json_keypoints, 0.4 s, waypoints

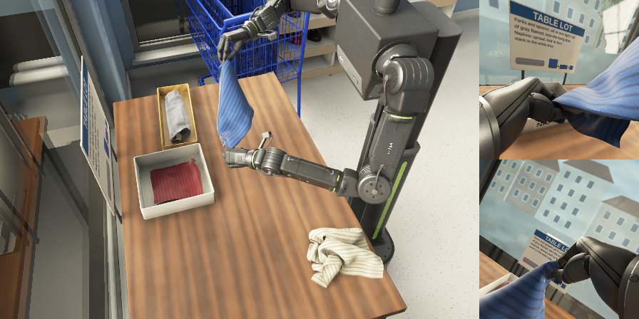R 489 -140 1193, 51 40 -76, 78 15 61, 0, tips 11 32 105, 16 41 105, 4 39 106, -11 38 102, -23 40 92. L 517 26 956, 12 -82 -56, -98 -3 -18, 0, tips 12 -32 106, 14 -43 106, 3 -40 106, -11 -39 102, -24 -40 92. Base. Camera 633 936 1906, -11 -67 -74, -98 20 -3
{"right": {"points": [426.8, -188.0, 1284.3, 480.8, -141.9, 1187.1, 496.3, -138.8, 1199.2], "thumb": [10.6, 32.3, 105.0], "index": [16.4, 41.4, 105.2], "middle": [3.6, 39.5, 105.8], "ring": [-10.5, 38.4, 102.4], "little": [-23.4, 39.9, 92.1]}, "left": {"points": [502.4, 124.0, 1023.1, 507.6, 25.4, 954.2, 527.3, 26.0, 957.7], "thumb": [12.1, -32.1, 105.9], "index": [14.3, -43.3, 105.5], "middle": [3.1, -39.7, 106.1], "ring": [-10.9, -38.9, 102.3], "little": [-23.6, -39.7, 92.1]}, "base": [0.0, 0.0, 0.000]}

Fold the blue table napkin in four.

{"right": {"points": [438.0, -203.8, 1255.6, 483.1, -152.1, 1156.6, 499.5, -149.2, 1167.6], "thumb": [14.6, 52.7, 96.7], "index": [16.0, 28.7, 100.4], "middle": [4.1, 33.1, 102.4], "ring": [-10.5, 38.8, 102.4], "little": [-23.3, 39.9, 92.1]}, "left": {"points": [490.3, 159.7, 1063.6, 502.4, 70.3, 983.9, 521.8, 70.6, 989.0], "thumb": [14.9, -56.3, 96.4], "index": [16.6, -29.7, 99.7], "middle": [4.0, -33.1, 102.6], "ring": [-10.8, -38.6, 102.1], "little": [-23.3, -40.4, 92.0]}, "base": [0.1, 0.0, 0.000]}
